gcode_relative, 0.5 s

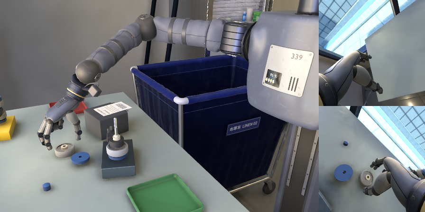R 635 -349 44, 0 0 -100, 100 2 0, 71, tips 15 4 124, 24 90 126, 6 90 125, -10 40 66, -22 39 60. L 466 363 229, 0 0 -100, -100 0 0, 96, tips 15 12 123, 21 -106 124, 4 -106 125, -13 -107 122, -28 -104 102. Base. Camera 764 430 465, -48 -79 -39, -85 52 -1

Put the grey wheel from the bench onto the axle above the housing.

T1 G91 G1 X0.5 Y1.2 Z-23.5
